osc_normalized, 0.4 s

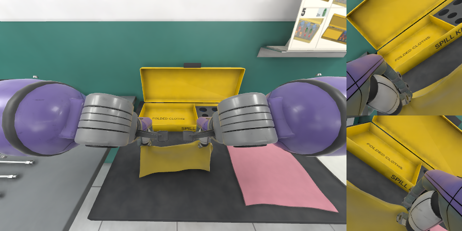R 437 -91 108, 2 0 -100, 100 0 2, 1, tips 18 44 121, 19 61 126, 5 59 125, -12 54 122. L 437 83 107, 2 0 -100, -100 0 -2, 0, tips 19 -51 120, 22 -58 126, 5 -52 124, -12 -49 122. Base. Head 0 38. Camera 196 0 415, 79 0 -62, 0 -100 0

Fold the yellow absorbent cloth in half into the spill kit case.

[0.053, 0.011, 0.171, 0.000, 0.000, 0.000, 1.00, 0.000, 0.000, 0.000, 0.000, 0.000, 0.000, 0.000, 0.000, 0.000, 0.000, 0.000, 0.000, 0.047, 0.010, 0.180, 0.000, 0.000, 0.000, 1.00, 0.000, 0.000, 0.000, 0.000, 0.000, 0.000, 0.000, 0.000, 0.000, 0.000, 0.000, 0.000, 0.000, 0.000, 0.000, 0.000, 0.000]
